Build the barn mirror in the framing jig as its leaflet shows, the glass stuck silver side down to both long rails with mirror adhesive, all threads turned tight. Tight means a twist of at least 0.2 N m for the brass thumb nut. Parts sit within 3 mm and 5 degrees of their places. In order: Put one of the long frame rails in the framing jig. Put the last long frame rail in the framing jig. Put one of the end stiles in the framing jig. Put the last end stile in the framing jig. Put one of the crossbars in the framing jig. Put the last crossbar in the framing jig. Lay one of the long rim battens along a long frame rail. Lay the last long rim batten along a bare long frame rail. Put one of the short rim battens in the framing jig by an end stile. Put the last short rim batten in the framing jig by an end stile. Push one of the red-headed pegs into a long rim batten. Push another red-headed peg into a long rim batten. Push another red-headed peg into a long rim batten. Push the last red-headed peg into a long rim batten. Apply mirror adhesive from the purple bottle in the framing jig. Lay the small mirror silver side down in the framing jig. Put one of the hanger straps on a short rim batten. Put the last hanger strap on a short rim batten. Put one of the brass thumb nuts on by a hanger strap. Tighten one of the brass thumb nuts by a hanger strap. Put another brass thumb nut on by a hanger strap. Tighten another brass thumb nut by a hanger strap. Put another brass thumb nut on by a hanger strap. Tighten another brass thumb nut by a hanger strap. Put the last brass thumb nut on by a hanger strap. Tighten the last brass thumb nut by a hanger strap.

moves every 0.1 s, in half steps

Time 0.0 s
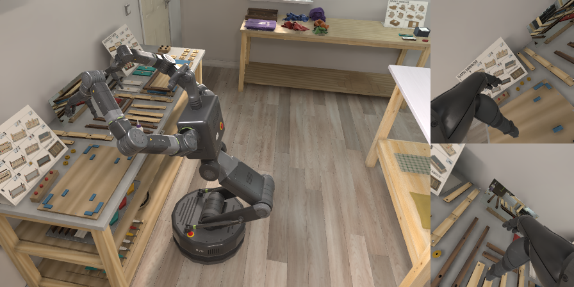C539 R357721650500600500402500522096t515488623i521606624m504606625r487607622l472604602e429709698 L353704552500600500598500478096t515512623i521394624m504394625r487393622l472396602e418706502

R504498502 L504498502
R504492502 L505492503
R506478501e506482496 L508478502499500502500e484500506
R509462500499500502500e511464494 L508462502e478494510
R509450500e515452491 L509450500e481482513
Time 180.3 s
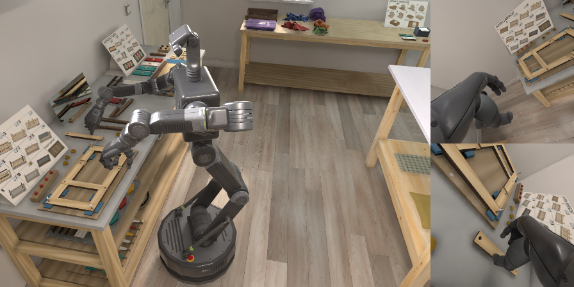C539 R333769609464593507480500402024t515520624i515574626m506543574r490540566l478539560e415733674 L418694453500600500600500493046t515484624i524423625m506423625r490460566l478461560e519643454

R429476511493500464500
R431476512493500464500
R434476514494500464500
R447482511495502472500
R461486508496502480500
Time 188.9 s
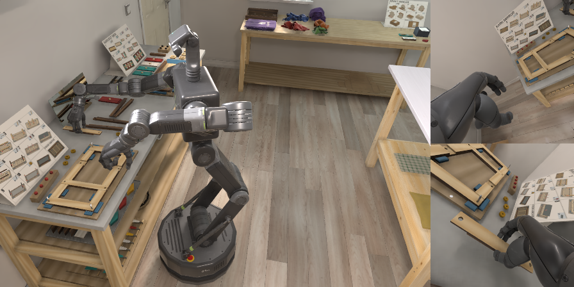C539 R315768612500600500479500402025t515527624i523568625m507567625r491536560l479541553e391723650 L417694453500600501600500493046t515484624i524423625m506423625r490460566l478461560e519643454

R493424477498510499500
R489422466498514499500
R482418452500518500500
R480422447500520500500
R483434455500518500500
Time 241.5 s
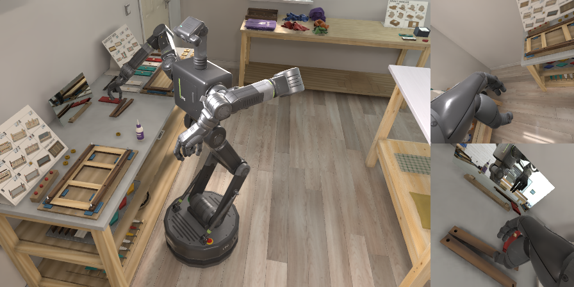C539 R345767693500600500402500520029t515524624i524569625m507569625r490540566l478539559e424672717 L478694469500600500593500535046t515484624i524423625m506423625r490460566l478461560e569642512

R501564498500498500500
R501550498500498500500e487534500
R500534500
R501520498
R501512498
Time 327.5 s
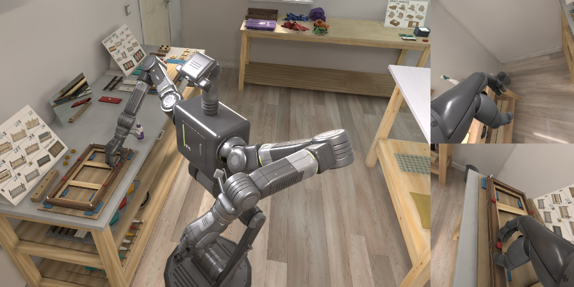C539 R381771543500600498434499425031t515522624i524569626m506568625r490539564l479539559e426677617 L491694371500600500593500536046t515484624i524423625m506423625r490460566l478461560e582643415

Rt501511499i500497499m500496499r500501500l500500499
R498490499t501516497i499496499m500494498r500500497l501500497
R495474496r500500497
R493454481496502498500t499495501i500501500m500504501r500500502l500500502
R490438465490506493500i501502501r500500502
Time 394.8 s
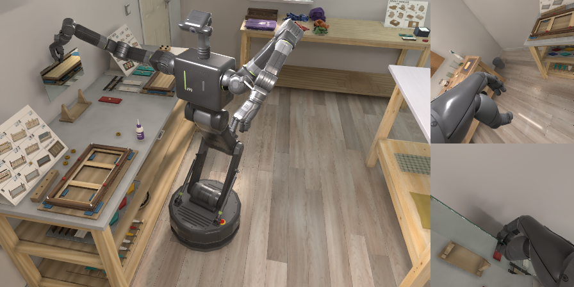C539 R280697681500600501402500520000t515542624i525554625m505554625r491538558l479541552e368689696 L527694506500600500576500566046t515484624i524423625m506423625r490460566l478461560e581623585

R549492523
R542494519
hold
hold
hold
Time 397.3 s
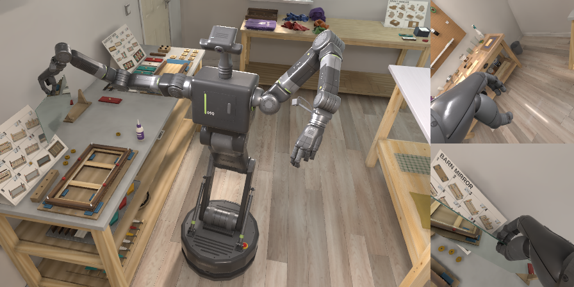C539 R307697580500600501400500497000t515542624i525554625m505554625r491538558l479541552e383696619 L582695462500600500559500581046t515484624i524423625m506423625r490460566l478461560e615623553

B539552534
B535546531
B532542528
B527535524
B522528518
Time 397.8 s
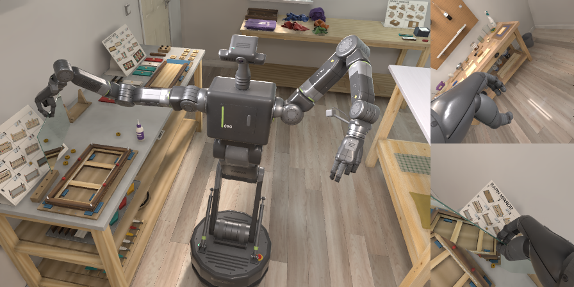C539 R324697535500600501401500487000t515542624i525554625m505554625r491538558l479541552e396695579 L610695446499600500550500587046t515484624i524423625m506423625r490460566l478461560e633623540

B516520513
B509512508
hold
hold
hold
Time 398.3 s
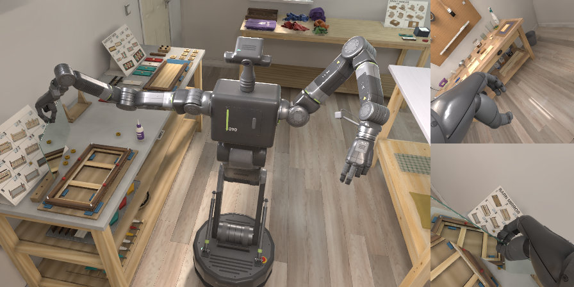C539 R327697528500600501401500485000t515542624i525554625m505554625r491538558l479541552e400696570 L615694444500600500548500588046t515484624i524423625m506423625r490460566l478461560e638623537

hold
hold
hold
R509508500502508501500
R509530509502518501500 L501500498
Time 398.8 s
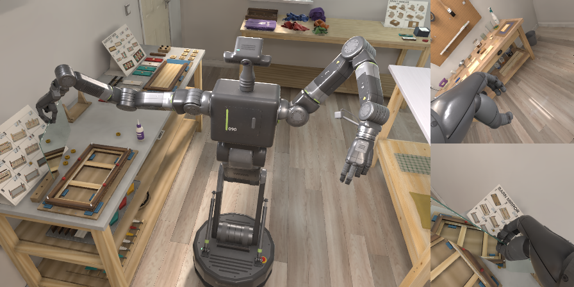C539 R328698527500600501401500487000t515542624i525553625m505554625r491538558l479541552e400696570 L616695444500600500548500588046t515484624i524423625m506423625r490460566l478461560e638623537

R512554517502528501500
R516566518502536501500
R518576517502538501500
R518574513502536501500
R515562507502524501500
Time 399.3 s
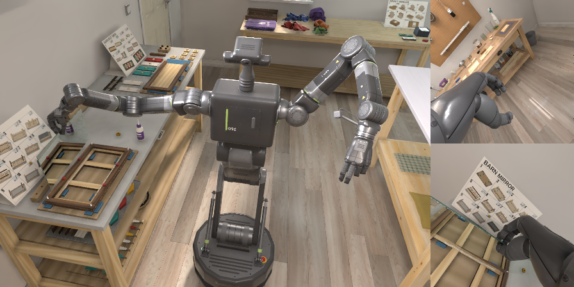C539 R332718533499600502402499519000t515542624i525553625m505554625r491538558l479541552e404709575 L615694444500600500548500588046t515484624i524423625m506423625r490460566l478461560e638623537

R508544502e509520513
R503520499e503504508
R501504498501500498500
hold
hold
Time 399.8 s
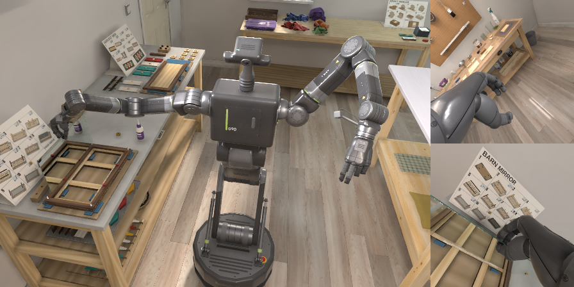C539 R332723533500600503402500521000t515542624i525554625m505554625r491538558l479541552e405711577 L615694444500600500548500588046t515484624i524423625m506423625r490460566l478461560e638623537

R503504499502500501500
R504514502504502502500 L503500497
R503520503504502502500
R501518503504502502500
R501518498
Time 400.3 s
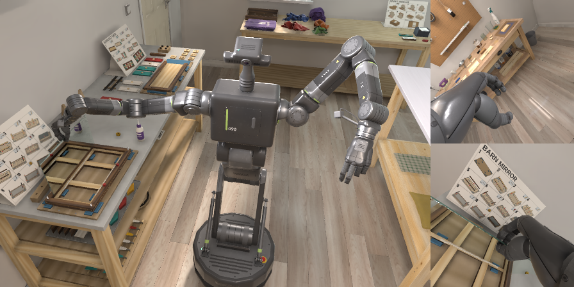C539 R332728534499600505403498523000t515542624i525553625m505554625r491538558l479541552e406713578 L615694444500600500548500588046t515484624i524423625m506423625r490460566l478461560e638623537

R503514495
R503510495502500501500
R503506495
R502502492
R500498491
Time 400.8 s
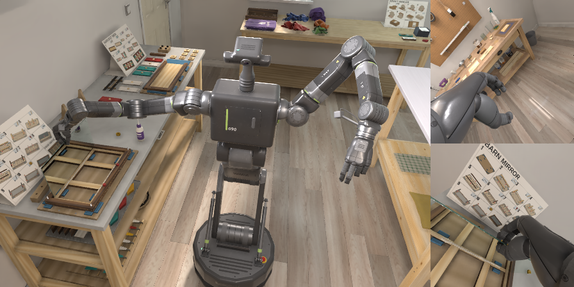C539 R332732533499600506403498523000t515542624i525554625m505554625r491538558l479541552e406714578 L615694444500600500548500588046t515484624i524423625m506423625r490460566l478461560e638623537

R501496489
R501494489
R500498496498500499500
R498502504496500500500
R496504509495500502500
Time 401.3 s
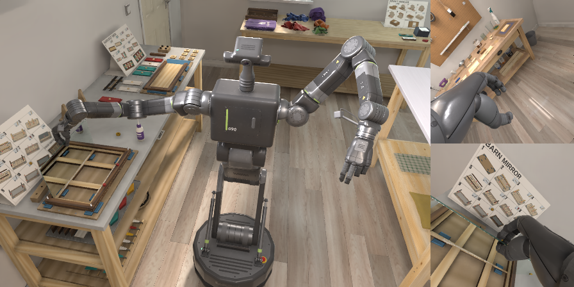C539 R331733533499600504403498523000t515542624i525554625m505554625r491538558l479541552e406715578 L615694444500600500548500588046t515484624i524423625m506423625r490460566l478461560e638623537

R493500510
R497500507497500501500
R501502503
R503502497
R504500495
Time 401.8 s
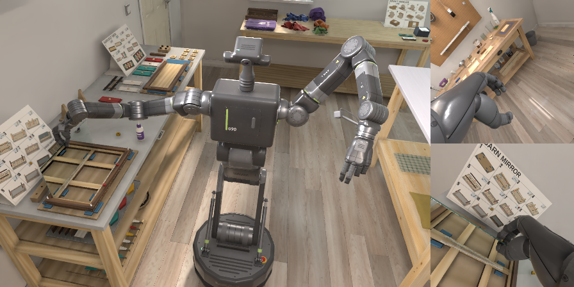C539 R330735534498600502403498523000t515542624i525554625m505554625r491538558l479541552e407717579 L615694444500600500548500588046t515484624i524423625m506423625r490460566l478461560e638623537

R502498496
hold
hold
hold
hold
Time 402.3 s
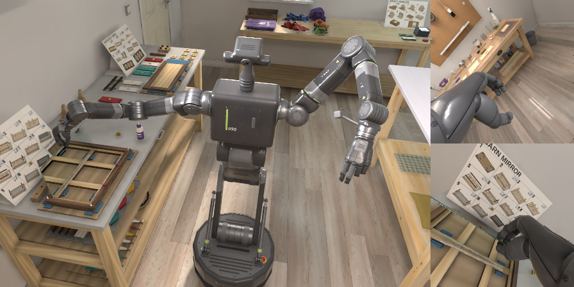C539 R330735534498600502403498523000t515542624i525554625m505554625r491538558l479541552e407717579 L615694444500600500548500588046t515484624i524423625m506423625r490460566l478461560e638623537

R513494495502500505500
R525494494503498512500
R537496491504498520500e521524527
R544498490505500527500
R549502489506500529500
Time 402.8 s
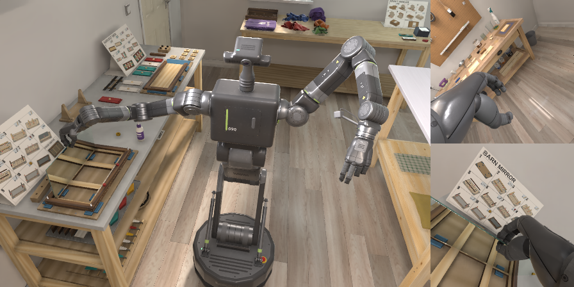C539 R337736533482598506404481522000t515542624i525554625m505554625r491538558l479541552e411722584 L615694444500600500548500588046t515484624i524423625m506423625r490460566l478461560e638623537

R550506488505500528500
R548510487505500527500
R548514487507500528500
R550520488507500528500e525514527
R550526488505500527500e525512527
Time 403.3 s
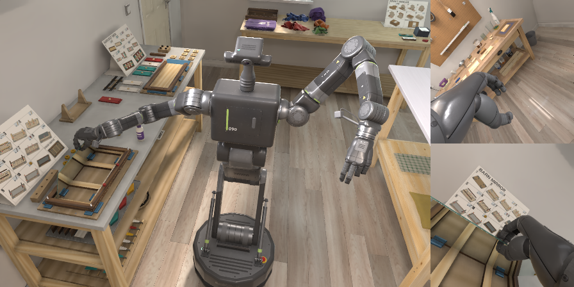C539 R348738531459591510412458520000t515542624i525554625m505554625r491538558l479541552e419728590 L615694444500600500548500588046t515484624i524423625m506423625r490460566l478461560e638623537

R550532488505502527500e523512522
R550540488505502527500e521514516
R550550488507500528500e520514514
R549560489508500526500e516516508
R546568490506500525500e515520500
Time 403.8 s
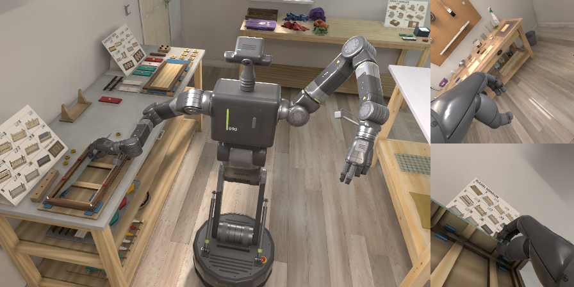C539 R362750528435575515427434517000t515541624i525553625m505554625r491538558l479541552e424732594 L615695444500600500548500588046t515484624i524423625m506423625r490460566l478461560e638623537

R544570490504500524500e514524493
R535562492503500517500e513524491
R523546493502500510500e511520490
R511524496e507512494
R503508497502500501500e503502499
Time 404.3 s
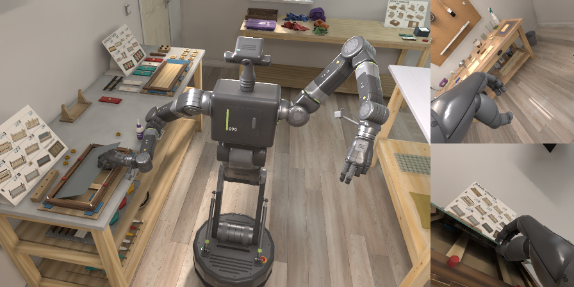C539 R368761527427566516436425516000t515540625i524552624m505554624r491538558l479541552e427737593 L615694444500600500548500588046t515484624i524423625m506423625r490460566l478461560e638623537

hold
hold
R499498497499500497500
hold
hold
R498500499m500491496
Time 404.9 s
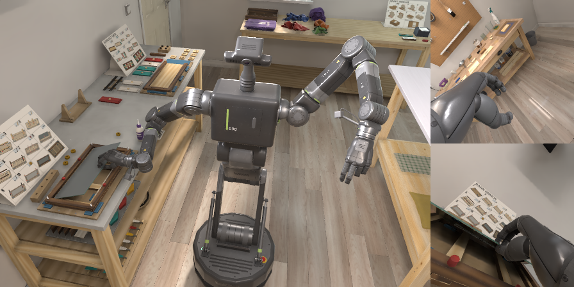C539 R368761527427566516436425516000t515540625i525553624m505554624r491538558l479541552e427737592 L615694444500600500548500588046t515484624i524423625m506423625r490460566l478461560e638623537

R496500500
hold
R495500497m499490495
R494500499
hold
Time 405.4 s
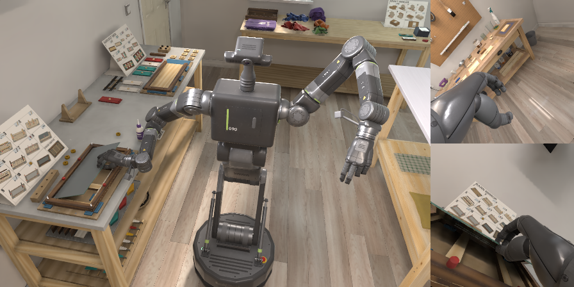C539 R367761527427566516436425515000t514540625i524552624m504554625r491538558l479541552e427737593 L616694444500600500548500588046t515484624i524423625m506423625r490460566l478461560e638623537

R496500500
R494500499
R493500501
R491502500499502497500
R491502500
R498500499501500498500
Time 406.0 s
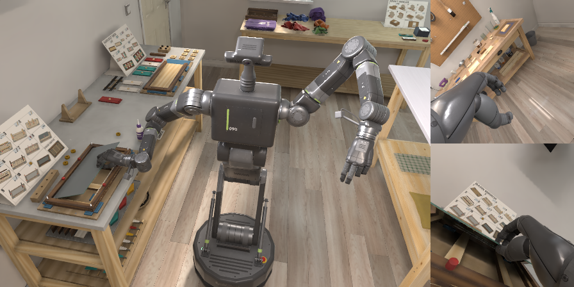C539 R367761527427566516436425516000t514540625i524552624m504554624r491538558l479541552e427737592 L616694444499600500548500588046t515484624i524423625m506423625r490460566l478461560e638623537

hold
R498502499
hold
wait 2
R500502500499502497500
hold
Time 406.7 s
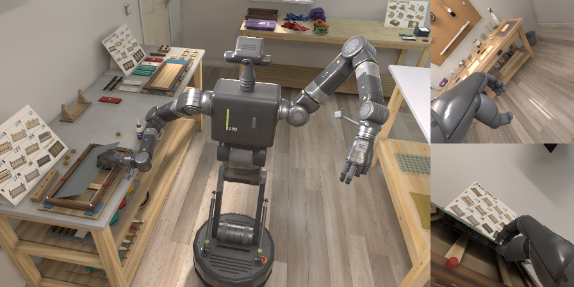C539 R367761527427566517436425516000t514540625i524552624m504554625r491538558l479541552e427737593 L616694444500600500548500588046t515484624i524423625m506423625r490460566l478461560e638623537

R503504499
hold
R505502498
R507502499
R508506497498500499500
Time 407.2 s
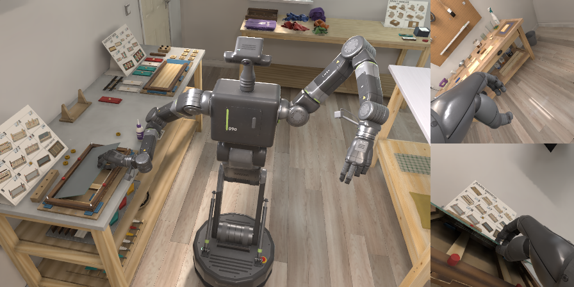C539 R368762527427566517436425516000t514540625i524552624m504554625r491538558l479541552e427738592 L615694444500600500548500588046t515484624i524423625m506423625r490460566l478461560e638623537

R509510495
R511518494499500502500
R511524494e520522496
R511522496500500500500e526528496
R506516496500500500500e523524497
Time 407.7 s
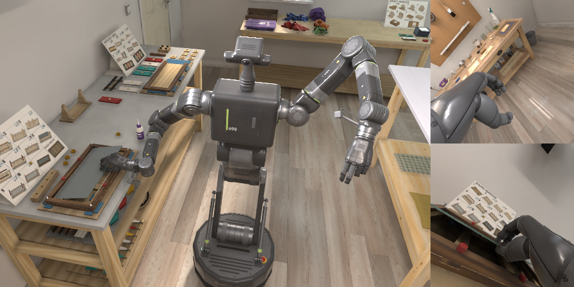C539 R370767527425564517438423516000t515539625i525553624m504555625r491538558l479541552e431742591 L615694444500600500548500588046t515484624i524423625m506423625r490460566l478461560e638623537

R503510497i497491496
hold
hold
Rt501505499i501505501m500504500
Rt500499500i500505500m500506499
